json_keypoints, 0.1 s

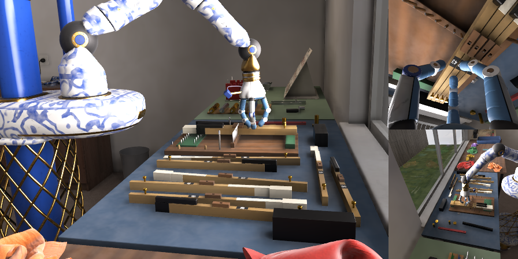R 559 233 834, 5 -1 -100, 1 100 -1, 30, tips 0 -25 146, 19 12 145, -19 12 146. Base. Camera 675 -1113 1137, -23 95 -23, 97 23 -5
{"arm": {"points": [553.7, 234.3, 953.5, 559.2, 208.0, 833.9, 559.8, 258.0, 833.4], "thumb": [0.0, -24.7, 146.1], "index": [18.7, 11.8, 145.4], "middle": [-18.8, 11.7, 145.5]}, "base": [0.0, 0.0, 0.000]}

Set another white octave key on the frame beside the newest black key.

{"arm": {"points": [553.3, 231.5, 963.2, 558.8, 203.5, 843.6, 559.4, 257.0, 843.1], "index": [21.7, 12.8, 146.4], "middle": [-21.8, 12.7, 146.5]}, "base": [0.0, 0.1, 0.000]}
